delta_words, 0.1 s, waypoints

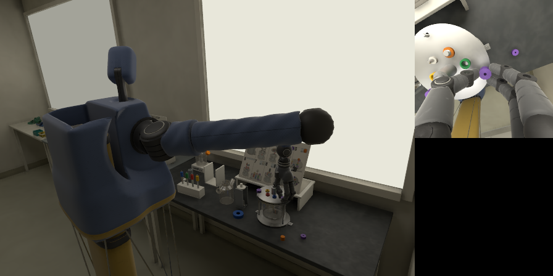R 347 771 1222, 0 100 -1, 38 0 -92, 15, tips 0 -19 177, 15 20 178, -15 17 178. Base. Camera 954, -2 33 95, 100 6 0

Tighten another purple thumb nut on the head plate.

R right 2 cw 35 close 15t500509497i500493498m500494498 B500500500
